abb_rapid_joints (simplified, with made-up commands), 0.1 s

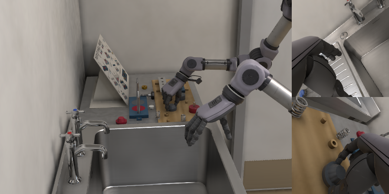R joints 15 19 77 41 -58 -52, 558 -376 25, 14 -12 -98, 79 62 4, 30, tips 13 13 124, 23 72 126, 5 44 67, -11 40 59, -27 38 54. L joints 17 41 115 38 -89 16, 520 425 293, 0 0 -100, -100 0 0, 96, tips 15 12 123, 26 -105 124, 5 -106 125, -16 -106 122, -40 -102 103. Torso joints 588. Base. Camera 735 1558 923, -3 -92 -40, -100 4 -3
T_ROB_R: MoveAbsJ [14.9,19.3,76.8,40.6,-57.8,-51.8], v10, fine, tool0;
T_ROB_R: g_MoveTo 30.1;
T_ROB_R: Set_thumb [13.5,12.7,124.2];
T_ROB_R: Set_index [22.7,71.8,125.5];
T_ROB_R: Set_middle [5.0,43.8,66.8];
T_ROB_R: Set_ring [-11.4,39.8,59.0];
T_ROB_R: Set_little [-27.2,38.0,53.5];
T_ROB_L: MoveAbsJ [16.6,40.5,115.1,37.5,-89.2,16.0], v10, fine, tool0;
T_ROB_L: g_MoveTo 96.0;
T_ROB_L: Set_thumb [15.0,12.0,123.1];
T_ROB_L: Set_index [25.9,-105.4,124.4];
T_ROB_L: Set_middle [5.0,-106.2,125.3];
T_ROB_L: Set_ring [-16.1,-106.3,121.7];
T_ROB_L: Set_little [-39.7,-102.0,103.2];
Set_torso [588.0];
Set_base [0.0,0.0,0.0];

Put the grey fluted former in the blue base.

T_ROB_R: MoveAbsJ [15.0,20.1,79.7,40.2,-60.1,-49.8], v150, fine, tool0;
T_ROB_R: g_MoveTo 15.2;
T_ROB_R: Set_thumb [16.2,30.1,122.2];
T_ROB_R: Set_index [21.7,55.7,121.5];
T_ROB_R: Set_middle [5.0,43.8,64.3];
T_ROB_R: Set_ring [-11.4,40.3,57.9];
T_ROB_R: Set_little [-27.2,38.7,51.8];
